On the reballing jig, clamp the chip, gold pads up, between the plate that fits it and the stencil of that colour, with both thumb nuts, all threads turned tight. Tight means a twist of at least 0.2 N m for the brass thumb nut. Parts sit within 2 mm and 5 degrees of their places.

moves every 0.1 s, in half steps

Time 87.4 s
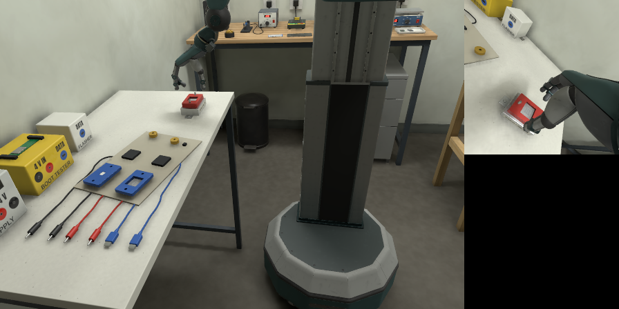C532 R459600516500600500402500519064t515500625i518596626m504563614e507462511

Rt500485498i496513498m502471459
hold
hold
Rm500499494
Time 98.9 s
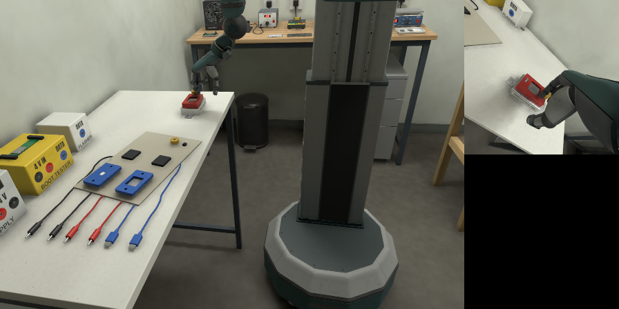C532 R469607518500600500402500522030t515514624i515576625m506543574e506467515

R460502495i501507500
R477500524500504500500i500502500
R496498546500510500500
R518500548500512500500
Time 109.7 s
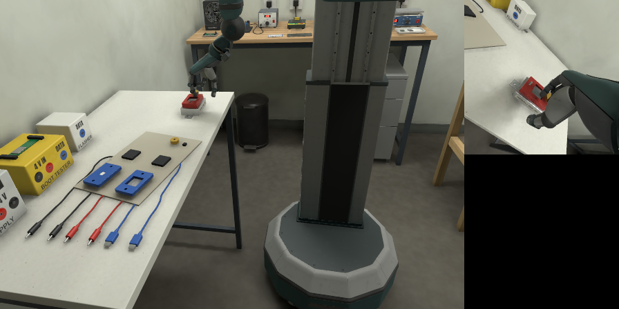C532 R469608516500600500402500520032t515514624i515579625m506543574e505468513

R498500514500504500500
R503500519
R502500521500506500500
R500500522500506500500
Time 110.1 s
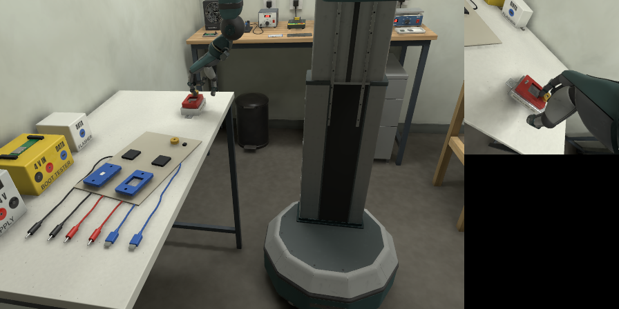C532 R469608519500600500403500523031t515514624i518578625m506543574e505468514

R496500524
R493500525500504500500i496503500
R489502527
R487502528i494507500
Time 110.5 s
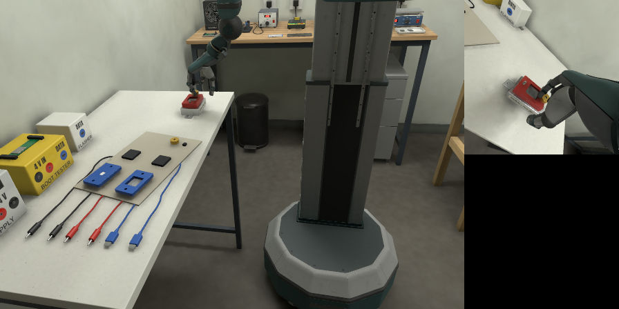C532 R467608520500600500403500523028t515514624i519571625m506543574e506468515

R487502528500506500500i493510500
R488502530i492514500
R488500530i491517500
R490500531i490520500
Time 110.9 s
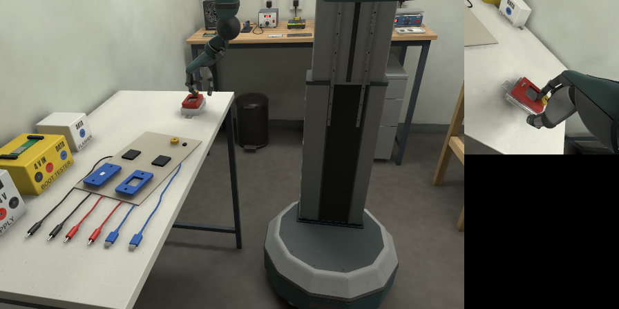C532 R466608520501600500403501523026t515514624i519567624m506543574e505468515

R490500531i490523500
R492500531i489526500
Ri490528500
Ri489531499
Ri488532498
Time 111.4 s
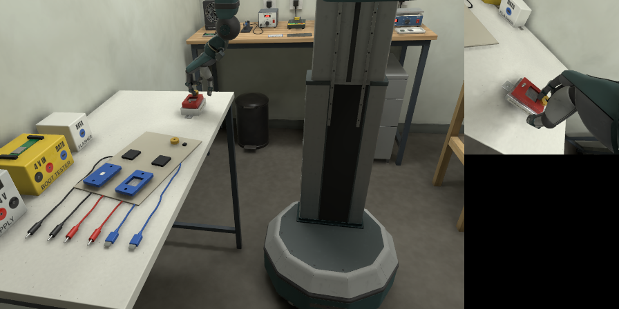C532 R466608519501600500403501523026t515514624i518568624m506543574e505468515

R492500533i487534497
Ri486536496
Ri485538495
Ri484539494
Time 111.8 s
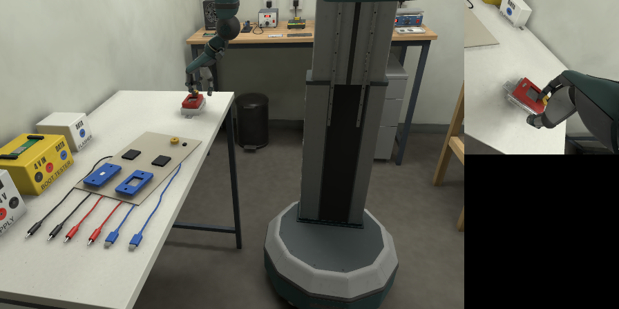C532 R466608519501600500403501523027t515514624i517571625m506543574e505468515

Ri484540493
Ri486531491
Ri501485503
R500500500i504473506
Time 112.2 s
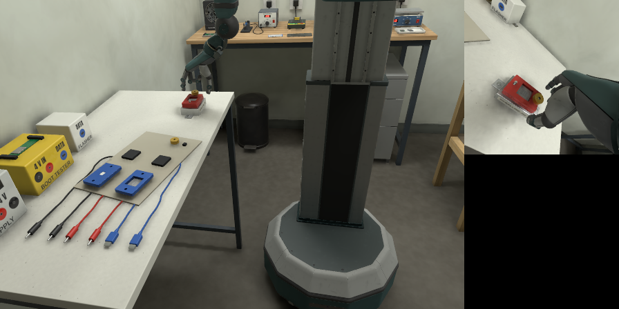C532 R465608524500600500403500526043t515514624i511601623m506543574e506468517

R492500501500500500500i505473505
R489500504i504486501
R493498505i502494500
hold
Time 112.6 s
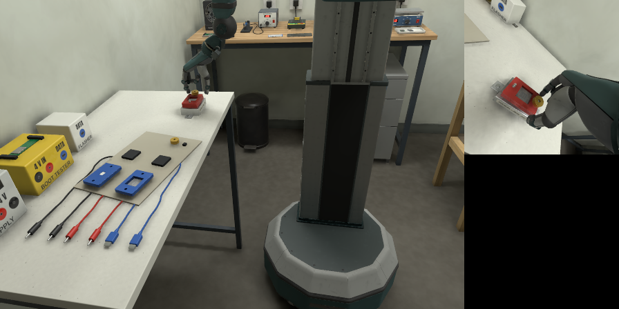C532 R463608524500600500403500526032t515514624i515580625m506543574e506468517

hold
R500500502
hold
hold
R502500500
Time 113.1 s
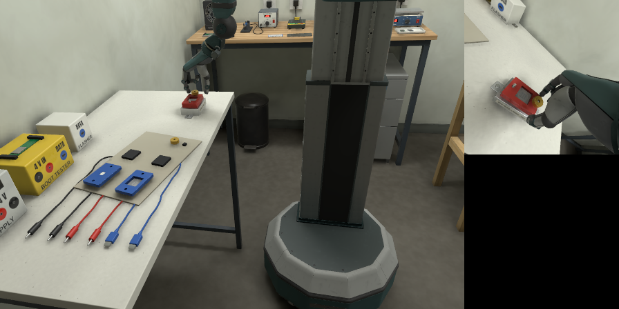C532 R463608524500600500403500526032t515514624i515579625m506543574e506468517

hold
R506500503500502500500
R517502507
R530502512500504500500
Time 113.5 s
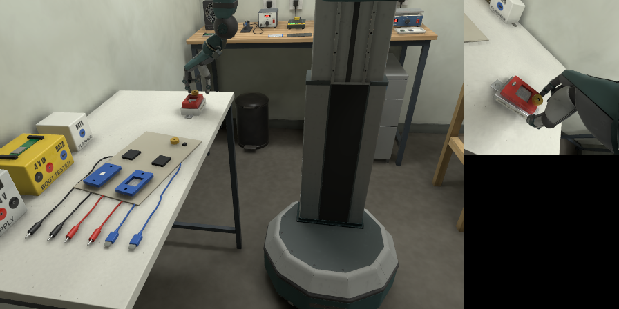C532 R464608525500600500404500526032t515514624i515579626m506543574e506468517

R544502518500506500500
R544500506
R531500473500496500500i500497500
R507500450500488500500i500499500
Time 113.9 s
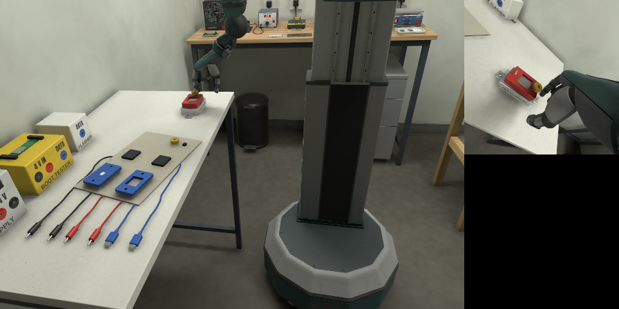C532 R472608525500600500404500528032t515514624i514579625m506543574e507468519

R478500443500486500500
R459502458500488500500i502503500
R457502490500496500500i501506500
R474500522500504500500i500502500
